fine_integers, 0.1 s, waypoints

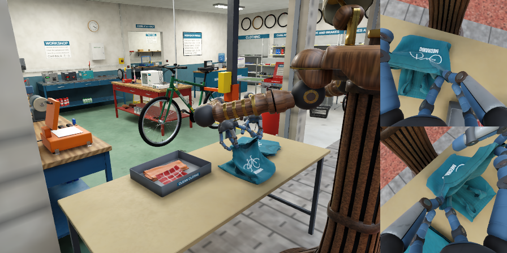R 568 -130 205, -45 31 -84, 89 8 -45, 0, tips 0 -11 182, 139 0 161, 1 9 182, -45 0 179. L 560 94 207, -47 -7 -88, -77 52 37, 1, tips 0 9 181, 139 0 161, 0 -11 181, -46 0 179. Base. Camera -369 1278 789, 72 -63 -29, -66 -75 -3
56816,-12952,20520,-18150,-18201,1355,28,0,-1100,18151,13926,-3,16112,57,888,18202,-4528,10,17933,55963,9425,20662,13272,-23155,-2498,74,0,933,18059,13947,-4,16092,-8,-1102,18057,-4552,22,17939,0,0,0

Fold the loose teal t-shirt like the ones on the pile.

58081,-12954,19485,-18521,-18419,847,0,0,2483,15599,13961,-3,16087,38,-3919,14295,-4490,10,17922,57269,9384,19575,13655,-22873,-1695,0,0,-2332,15617,14058,-4,16069,-6,3435,14287,-4572,23,17940,-7,-57,-3
